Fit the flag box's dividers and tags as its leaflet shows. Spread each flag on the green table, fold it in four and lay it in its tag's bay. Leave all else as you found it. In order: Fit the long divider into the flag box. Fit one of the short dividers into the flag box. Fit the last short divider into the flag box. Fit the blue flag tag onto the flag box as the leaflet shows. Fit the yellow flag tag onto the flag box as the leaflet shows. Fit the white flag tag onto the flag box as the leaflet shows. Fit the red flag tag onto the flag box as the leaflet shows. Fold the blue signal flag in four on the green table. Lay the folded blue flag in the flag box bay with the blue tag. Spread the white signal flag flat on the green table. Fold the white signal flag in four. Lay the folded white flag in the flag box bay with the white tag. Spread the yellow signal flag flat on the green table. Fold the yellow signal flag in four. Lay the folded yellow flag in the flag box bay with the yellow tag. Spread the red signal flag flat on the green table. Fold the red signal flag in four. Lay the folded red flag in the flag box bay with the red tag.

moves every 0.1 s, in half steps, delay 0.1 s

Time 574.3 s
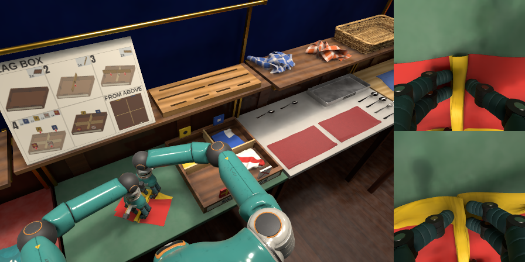C545 R451749397501600500596499472012t500486645i512515646m488514647e523671392 L445749372501600500404501529012t500515645i512485646m488485646e396675317

Rt500504500i500496500m500495500 Lt500496500i500504500m500504500
Rt500505500i500496500m500495500 Lt500501500i500505500m500504500
R503508501t500500499i500496500m500495500 Lt500501500i500505500m500505500
Rt500499500i500496500m500494500 L500506500i500506500m500505500
R501506502i500495500m500494500 Li500506500m500505500
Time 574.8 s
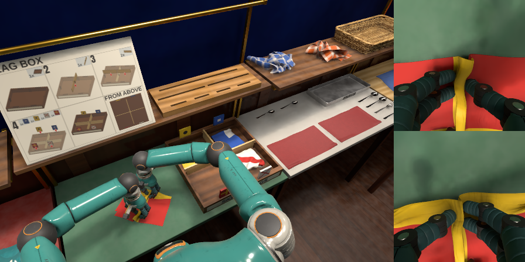C545 R452749396501600500596499472007t500487646i512511647m488510647e524671392 L445749372501600500404501529009t500515645i512488647m488489647e396675317

Ri500495500m500499500 L497508499i500506500m500506500
Ri500495500 L497508499t500499500i500501500m500506500
Ri500494499 Li500501499m500507499
Ri500494499 L497506499m500505499
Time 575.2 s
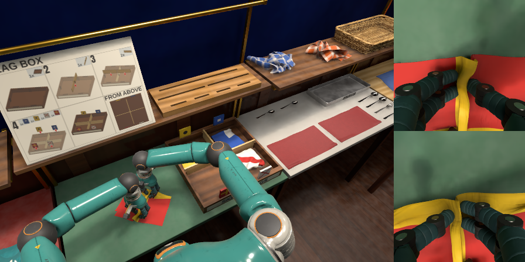C545 R452749396501600500596499472006t500485646i512508647m488508647e523671392 L445749372501600500404501529008t500517646i512490647m488493648e396675317

Rt500503499i500497499m500497499 Lt500495498i500506498m500505498
Rt500507498i500496498m500495498 L496508500t500492497i500508498m500507497
Rt500510496i500493497m500492497 Lt500490496i500508497m500508496
Ri500493497
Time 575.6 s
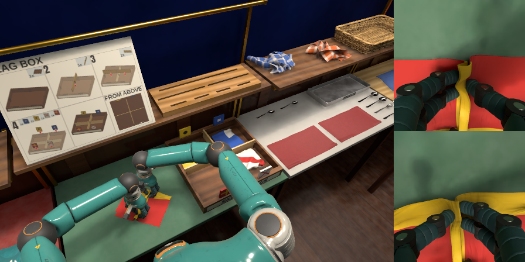C545 R452749397501600500596499472003t500487646i512507647m488507647e523671392 L445749372501600500404501529002t500514645i512495646m488494647e396675317

hold
hold
hold
hold
R500508500 L497508499
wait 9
R501506502
hold
hold
hold
L497506499
R500508500
hold
L497508499
hold
hold
R505494496500504500500 L499496496499502503500
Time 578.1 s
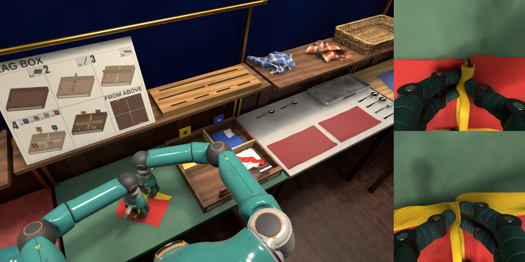C545 R452749396501600500596499472002t500487645i512507647m488506646e523671391 L445749372501600500404501529001t500513644i512495646m488494647e396675317

R507482491501506502500 L499484492499504503500
R510470487501508502500 L500470489501506504500
R511464485501508502500 L503462486501508504500t500494498
R511462483501508504500 L503462486501508504500
